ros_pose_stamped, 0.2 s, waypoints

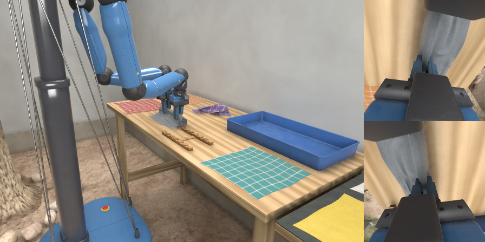R 456 -57 38, -1 8 -100, 100 1 -1, 15. L 456 65 37, 0 -8 -100, -100 0 0, 16. Base. Camera -265 -1200 478, 52 79 -32, 84 -54 1
right_pose: {position: {x: 0.4557, y: -0.0573, z: 0.0376}, orientation: {x: -0.705, y: -0.708, z: -0.026, w: 0.034}}
right_gripper: {position: 0.0155}
left_pose: {position: {x: 0.4558, y: 0.0646, z: 0.0375}, orientation: {x: 0.707, y: -0.706, z: 0.030, w: 0.030}}
left_gripper: {position: 0.0158}
base: {forward: 0.0000, left: 0.0000, turn_left: 0.000}

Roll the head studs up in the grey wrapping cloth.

right_pose: {position: {x: 0.4558, y: -0.0573, z: 0.0421}, orientation: {x: -0.706, y: -0.707, z: -0.026, w: 0.033}}
right_gripper: {position: 0.0087}
left_pose: {position: {x: 0.4554, y: 0.0654, z: 0.0427}, orientation: {x: 0.706, y: -0.707, z: 0.029, w: 0.029}}
left_gripper: {position: 0.0083}
base: {forward: 0.0001, left: 0.0001, turn_left: 0.000}
